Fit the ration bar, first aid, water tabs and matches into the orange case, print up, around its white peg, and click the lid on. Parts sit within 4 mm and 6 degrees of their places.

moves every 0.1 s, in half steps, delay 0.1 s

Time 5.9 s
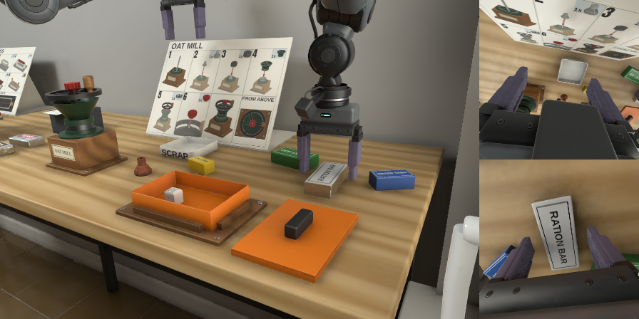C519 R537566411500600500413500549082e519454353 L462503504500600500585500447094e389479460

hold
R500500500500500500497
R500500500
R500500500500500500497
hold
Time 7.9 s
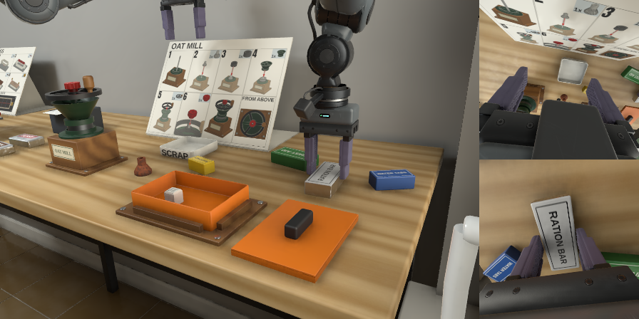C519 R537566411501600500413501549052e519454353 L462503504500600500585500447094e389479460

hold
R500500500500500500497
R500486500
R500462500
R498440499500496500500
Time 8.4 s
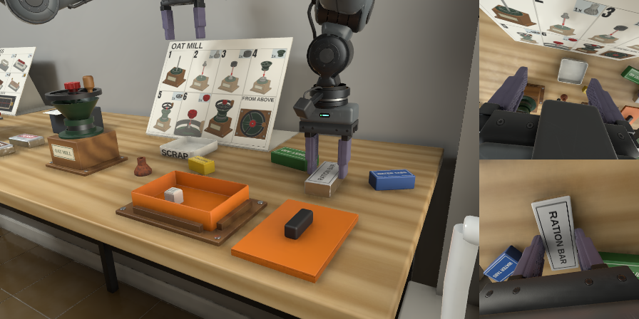C519 R537564411500600499413501549048e520452352 L462503504500600500585500447094e389479460

R491428496500488500500
R473432492500474502500
R453446484500458502500
R440464479500444500500
R430480475500434500500
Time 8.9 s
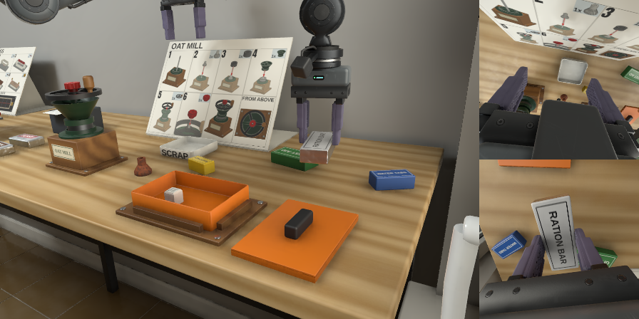C519 R531548409500600500405500531048e521445345 L462503504500600500585500447094e389479460

R426492474500430500500e499482480
R426498474498430500500
R427500476500430500500
R424500475500430502500
R424500473499430502500
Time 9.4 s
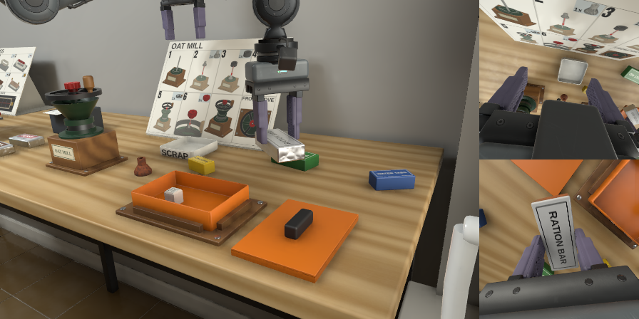C519 R511546402501600500406501466048e521441338 L462503504500600500585500447094e389479460

R426504474498430500500
R427510476500440500500
R429520476500454500500
R437528478500470500500
R451534485500486502500
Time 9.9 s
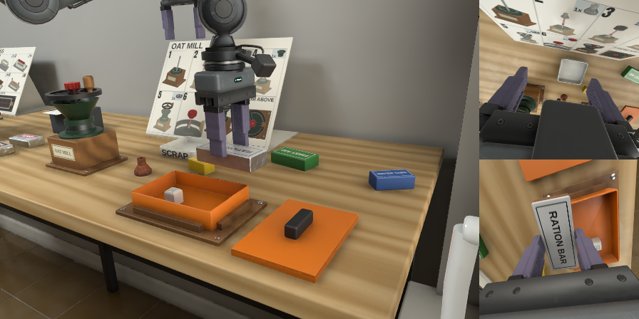C519 R488549394501600500443500418048e519444337 L462503504500600500585500447094e389479460

R471528490
R488514495500498500500
R500502498
hold
hold
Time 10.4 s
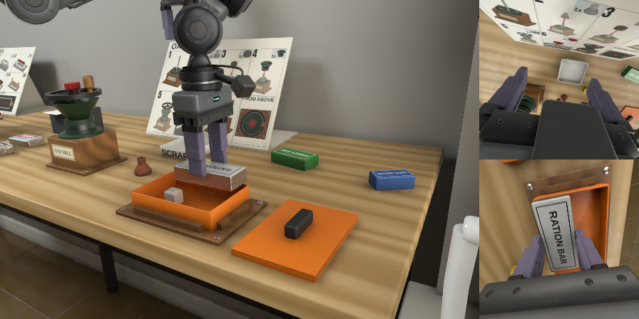C519 R483554392500600500447500415048e519447338 L462503504500600500585500447094e389479460

R497500503
R495502503
R495504503
R498506500
R500510500
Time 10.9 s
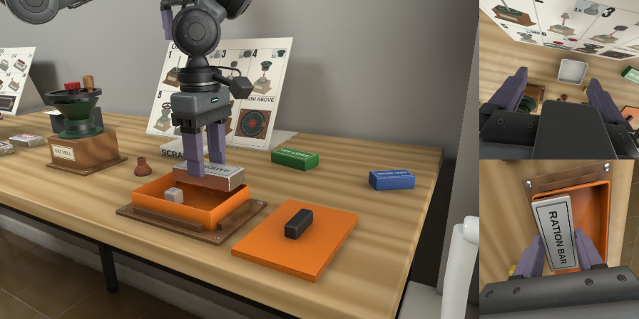C519 R482555393500600500447500415048e519448339 L462503504500600500585500447094e389479460

R502514500
R500516500
R500516500
R500516500
R500514500
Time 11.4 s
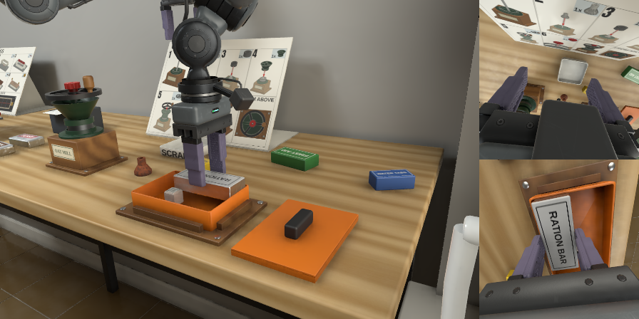C519 R482559393500600500447500415048e518450339 L462503504500600500585500447094e389479460

hold
hold
hold
R500500500500500500509
hold
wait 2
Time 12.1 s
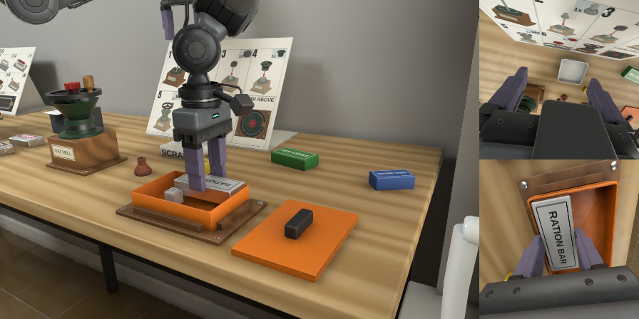C519 R482561393500600500447500415048e518451340 L462503504500600500585500447094e389479460

hold
hold
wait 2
R500478500500500500514e507484503
R505452505
R524436525500504500500
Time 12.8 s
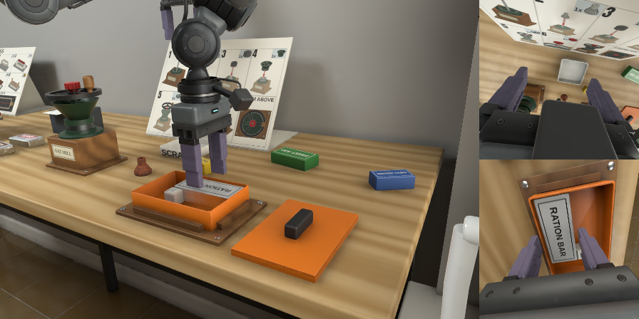C519 R482557393500600500447500415057e519449340 L462503504500600500585500447094e389479460

R542434548498508500500
R562454572498512500500
R574482585500516500500
R578496588500516500500
R580500588500516500500
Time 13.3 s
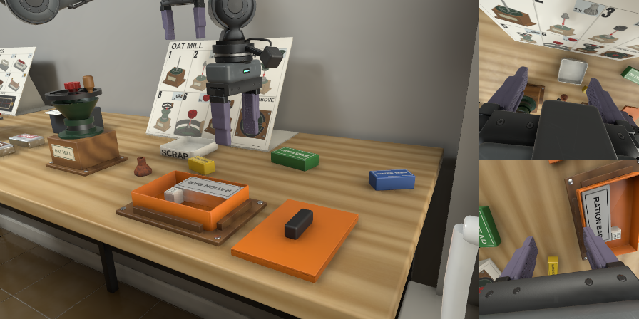C519 R500545412500600500437500422071e521447349 L462503504500600500585500447094e389479460

R581500590500516500500
R579502590500516500500
R576512589500514500500e496512579
R570522580500510498500
R553530559
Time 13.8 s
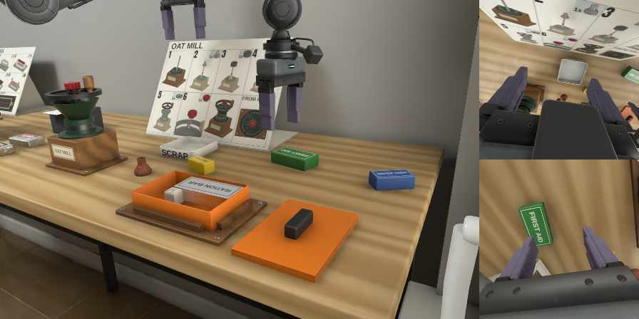C519 R519547434499600499428499431071e521450365 L462503504500600500585500447094e389479460

R533532535501502498500
R516522515
R505508503
hold
R500500500500500500500
hold
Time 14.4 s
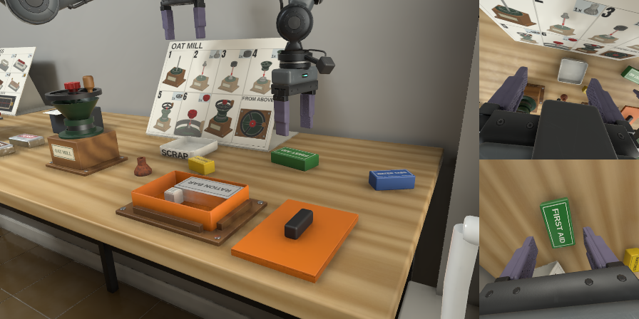C519 R526552441500600500427500432071e519453375 L462503504500600500585500447094e389479460

hold
R500518500500498500500
R498536500500496500500
R496548501500496500500
R500552502
R500544500
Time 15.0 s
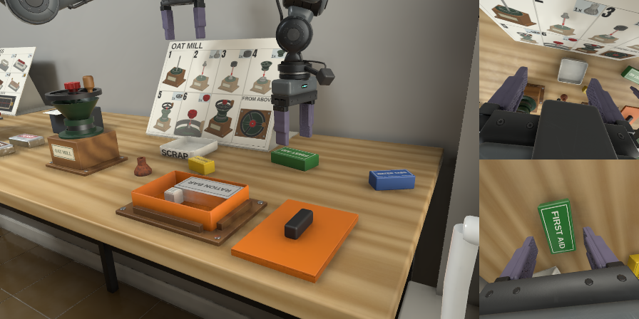C519 R526559442500600500428500430071e517456377 L462503504500600500585500447094e389479460

R500528500500500500476
R500514500
R500506500
hold
hold
